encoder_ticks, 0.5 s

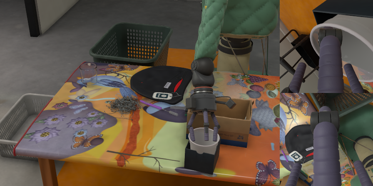R joints -28 40 27 82 -26 43 49, 488 84 364, 0 0 -100, 0 -100 0, 102. L joints 81 51 34 50 -134 21 58, 102 859 114, -12 64 -76, 13 -74 -65, 78. Torso joints 58. Camera 89 1909 911, 18 -84 -51, -98 -20 -2
1728,2505,2361,2977,1751,2542,2607,102,2964,2623,2438,2622,523,2287,2712,78,58

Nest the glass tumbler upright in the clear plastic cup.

1729,2505,2361,2977,1752,2542,2607,102,2964,2621,2439,2623,522,2287,2713,53,58
